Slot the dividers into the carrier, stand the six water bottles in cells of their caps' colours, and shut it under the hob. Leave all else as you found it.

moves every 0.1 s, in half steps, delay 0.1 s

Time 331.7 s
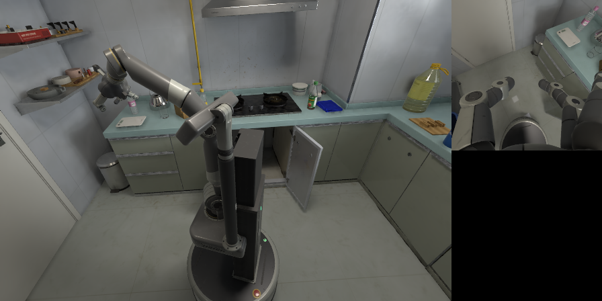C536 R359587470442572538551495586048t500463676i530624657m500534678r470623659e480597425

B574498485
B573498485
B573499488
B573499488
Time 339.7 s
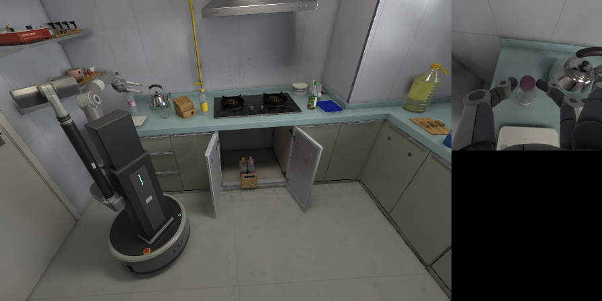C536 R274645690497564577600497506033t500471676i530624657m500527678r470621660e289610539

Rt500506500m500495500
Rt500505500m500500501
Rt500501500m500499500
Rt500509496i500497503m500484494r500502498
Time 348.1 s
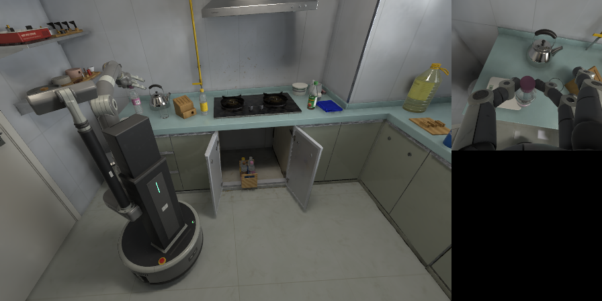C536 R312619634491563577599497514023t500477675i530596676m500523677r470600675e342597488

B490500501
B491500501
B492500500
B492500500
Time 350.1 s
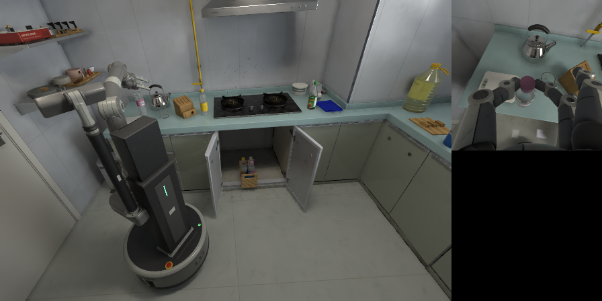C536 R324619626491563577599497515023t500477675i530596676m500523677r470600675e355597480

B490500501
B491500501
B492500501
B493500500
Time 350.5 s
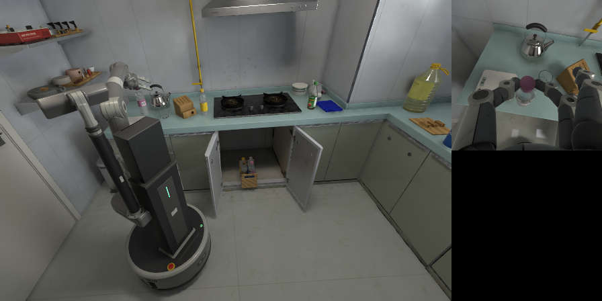C536 R327619624491563577599497515023t500477675i530596676m500523677r470600675e358597478

B494500500
B495500500
B496500500
hold
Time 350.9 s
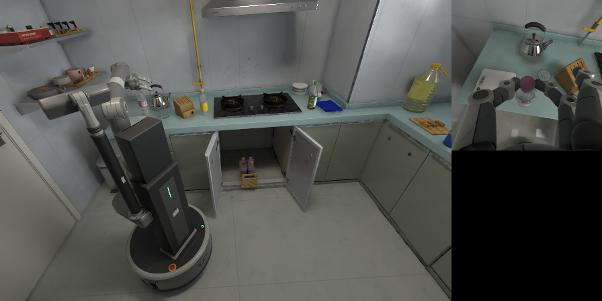C536 R329619623490563577599497515023t500477675i530596676m500523677r470600675e360597477

hold
B499500500
B497500500
B495500501
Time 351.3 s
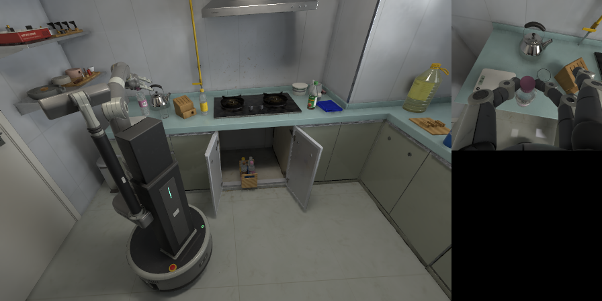C536 R330619623491563577599497515023t500477675i530596676m500523677r470600675e361597476

B494500501
B493500500
B492500500
B491500501
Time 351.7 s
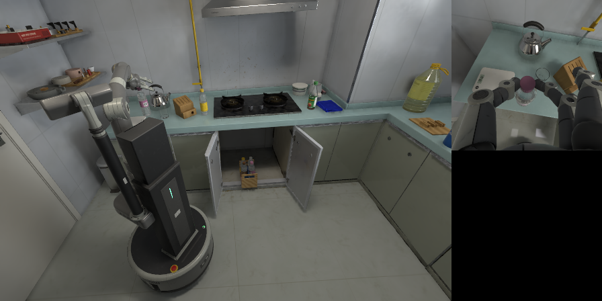C536 R332619621490563577599497515023t500477675i530596676m500523677r470600675e364597475

B490500501
B490500500
B490500500
B491500501
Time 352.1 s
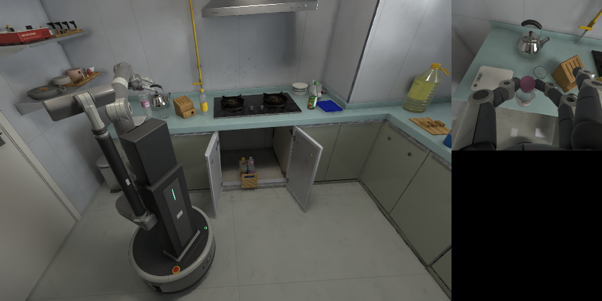C536 R336619619490563577599497515023t500477675i530596676m500523677r470600675e368597472

B491500501
B491500500
B492500500
B494500500
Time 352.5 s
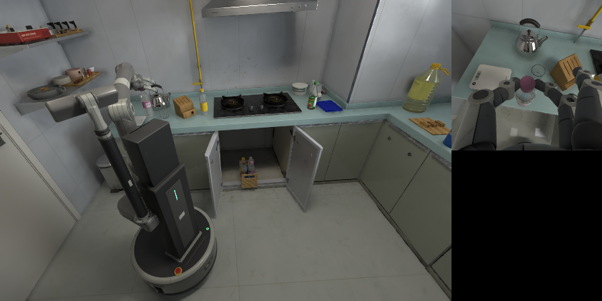C536 R339619617490563577599497515023t500477675i530596676m500523677r470600675e370597471

B495500501
B496500501
hold
B499500500
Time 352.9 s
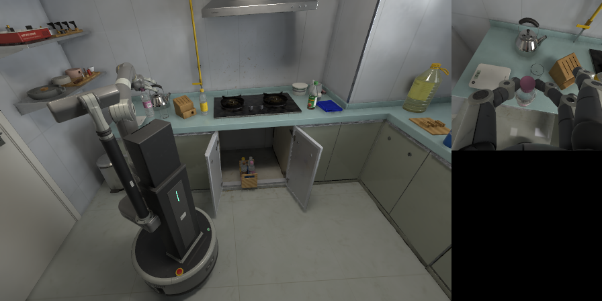C536 R340619616490563577599497516023t500477675i530596676m500523677r470600675e372597470

B499500500
B497500500
B496500500
B495500500
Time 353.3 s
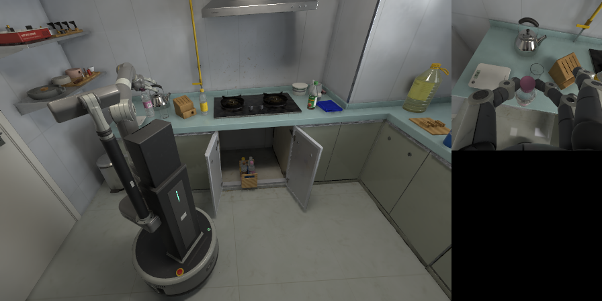C536 R341619615490563577599497516023t500477675i530596676m500523677r470600675e374597469

B493500500
B492500500
B491500500
B491500501
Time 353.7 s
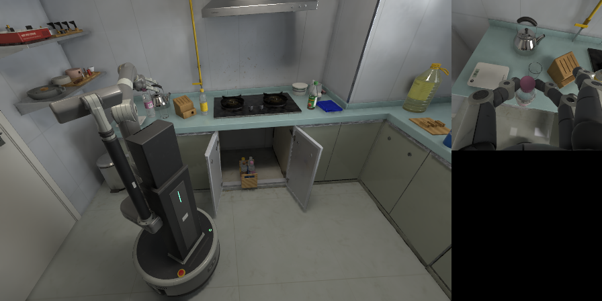C536 R344619614490563577599497516023t500477675i530596676m500523677r470600675e377597467

B490500501
B490500501
B490500500
B491500500
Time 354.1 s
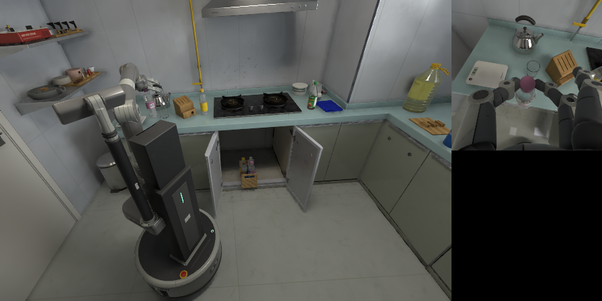C536 R348619611490563577599497516023t500477675i530596676m500523677r470600675e380597465

B491500501
B492500501
B493500500
B494500500
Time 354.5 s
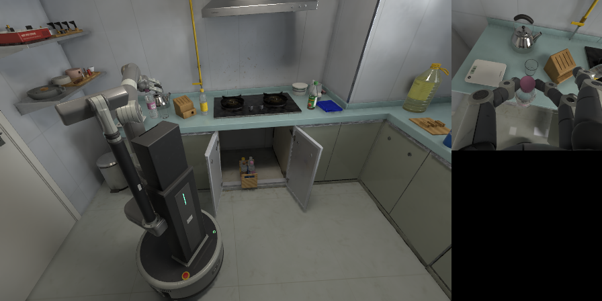C536 R351619609490563577599497516023t500477675i530596676m500523677r470600675e383597463

B495500500
hold
B499500500
hold
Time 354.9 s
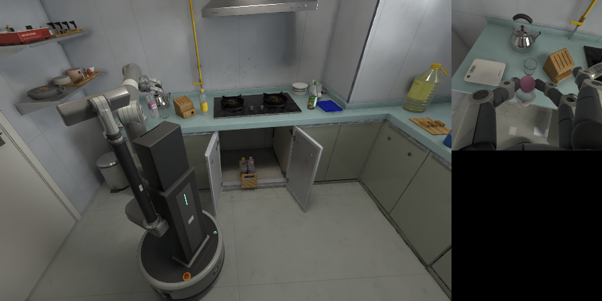C536 R352619609490563577599497516023t500477675i530596676m500523677r470600675e385597463

B498500500
B496500500
B495500501
B494500501
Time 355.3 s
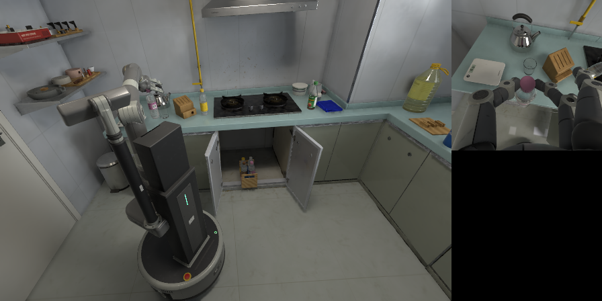C536 R353619608490563577599497516023t500477675i530596676m500523677r470600675e385597462

B493500500
B492500500
B491500501
B491500501
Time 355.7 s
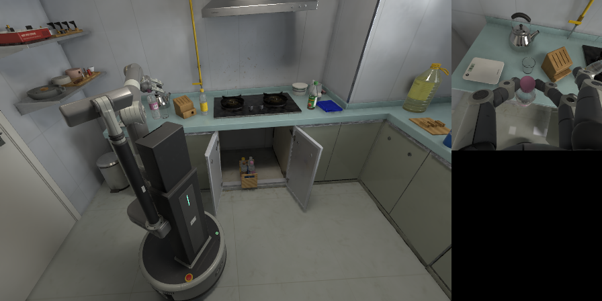C536 R356619606490563577599497516023t500477675i530596676m500523677r470600675e389597460

B490500501
B490500500
B490500500
B491500500
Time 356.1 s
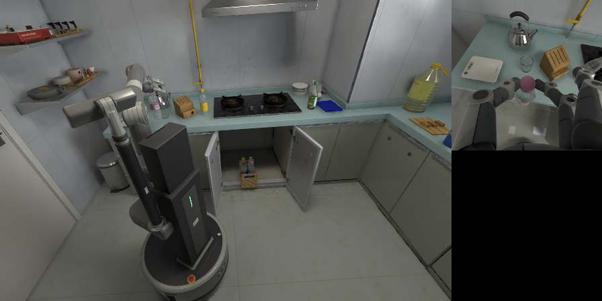C536 R359619604489563577599497516023t500477675i530596676m500523677r470600675e392597459

B491500501
B492500501
B493500501
B494500500
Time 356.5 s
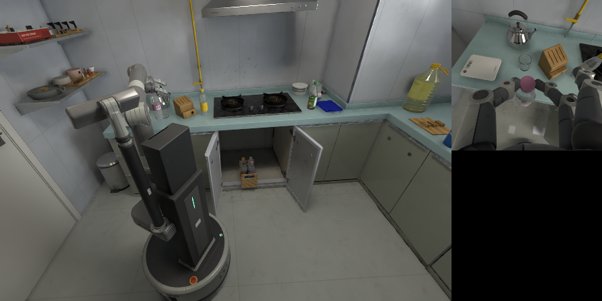C536 R362619602489563577599497517023t500477675i530596676m500523677r470600675e396597456

B495500500
hold
B499500500
hold
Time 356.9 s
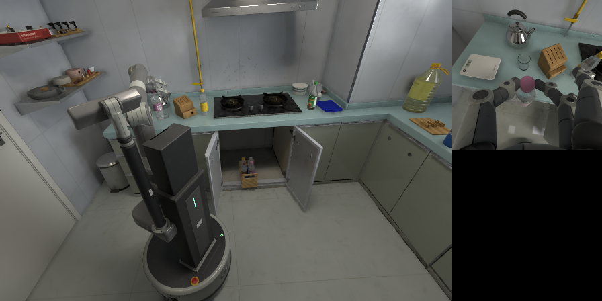C536 R363619602489563577599497517023t500477675i530596676m500523677r470600675e397597456

B498500500
B497500500
B495500500
B494500500
